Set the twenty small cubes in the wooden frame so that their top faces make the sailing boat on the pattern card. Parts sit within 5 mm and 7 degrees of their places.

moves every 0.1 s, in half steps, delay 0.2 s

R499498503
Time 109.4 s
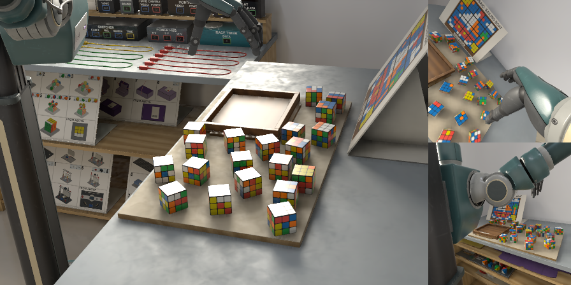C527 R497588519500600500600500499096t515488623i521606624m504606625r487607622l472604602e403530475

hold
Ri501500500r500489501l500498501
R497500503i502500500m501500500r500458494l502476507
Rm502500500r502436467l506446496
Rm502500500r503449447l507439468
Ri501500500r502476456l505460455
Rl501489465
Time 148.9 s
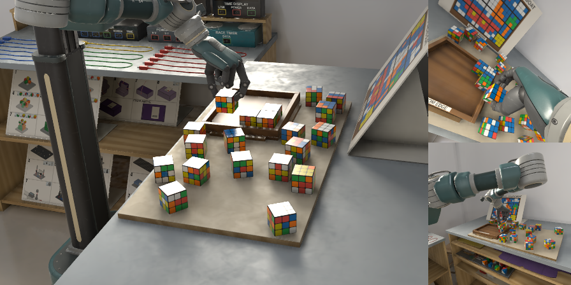C527 R496633576500600500594500466038t515520624i524573625m506573625r490542556l478542551e419562527

R494500517
hold
hold
hold
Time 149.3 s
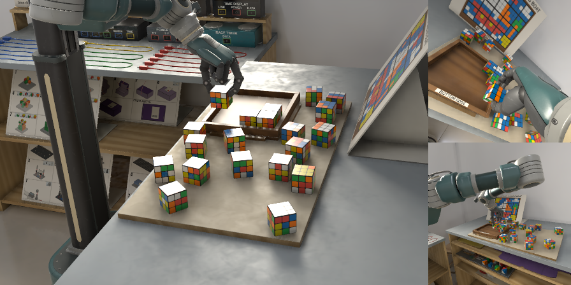C527 R495634581500600500594500466038t515520624i524573625m506573625r490542556l478542551e422561527

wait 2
R500508504
R500518506498500501500
R498534505
R499544503
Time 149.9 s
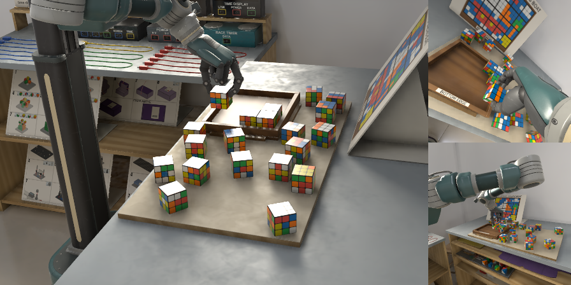C527 R495635582500600500594500466038t515520624i524573625m506573625r490542556l478542551e423562527

R496548501
R497542499
R497530499e502512499
R497520499t499508499i500496500m500496499
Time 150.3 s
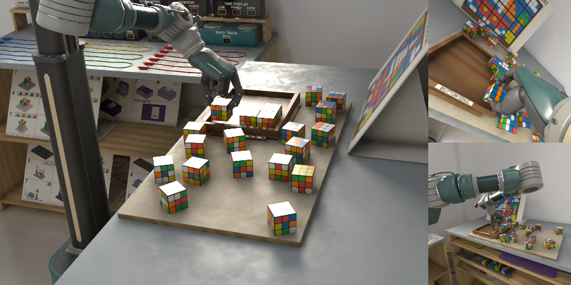C527 R494644582499600499594501466038t515520624i524573625m506573625r490542556l478542551e426567527

Rt500503500i500499500m500499500
Rt500499500i500501500m500501500
Rt501499500i500502500m500501500
Rt500498500i500502500m500502500
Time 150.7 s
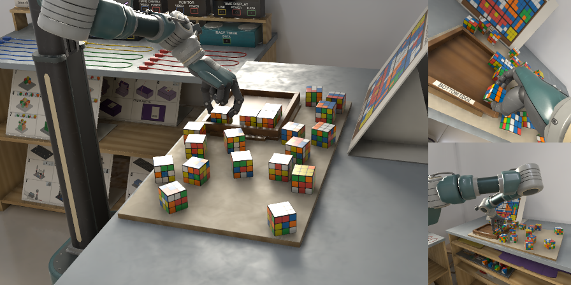C527 R494647581499600499594500466039t514519624i524573626m506573626r490542556l478542551e426568528

Rt500498500i500503500m500502500
Rt500497500i500503500m500503500
Rt500498500m500503500r500498502l500499502
Rr500498506l500499503
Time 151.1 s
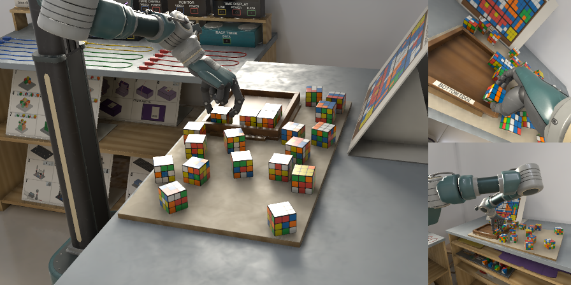C527 R494647581499600499594500466045t515517624i524577625m506576626r490542556l478542551e426568528

Ri500501500
R499500503499498498500l501499505
R497496503494498485500r500500502l501499504
R493492505489500470500r500500502l501499504
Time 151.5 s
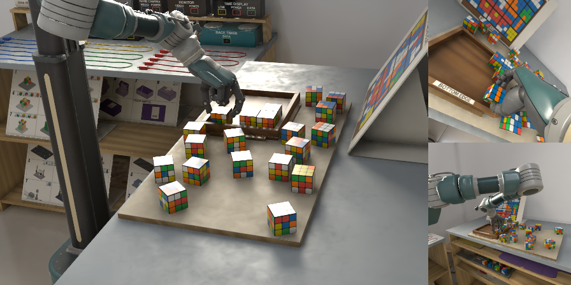C527 R494647581499600499594500466048t515516624i524578625m506578626r490540561l478541554e426568528

R491490505486500463500r500500502
R494490507489500466500r500500502
R505494502493500477500r500500502l500500501e496516500
R518498495
